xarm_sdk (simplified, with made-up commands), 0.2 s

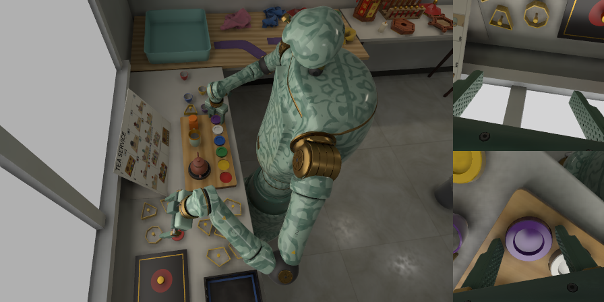R 334 -275 38, 0 0 -100, -85 53 0, 66. L 466 331 270, 64 0 -77, -1 100 0, 110. Base. Camera 298 578 1095, -2 -53 -85, -100 -3 4
right.set_servo_cartesian([333.6, -275.1, 38.2, 180.0, 0.1, -122.0])
right.set_gripper_position(510)
left.set_servo_cartesian([466.3, 331.3, 269.8, -179.8, 39.9, -179.5])
left.set_gripper_position(850)
base.move(0.0, 0.0, 0.0)

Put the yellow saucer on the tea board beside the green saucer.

right.set_servo_cartesian([333.9, -275.1, 40.9, 180.0, 0.2, -122.0])
left.set_servo_cartesian([466.2, 331.5, 269.8, -179.8, 39.9, -179.5])
base.move(0.1, 0.2, 0.0)
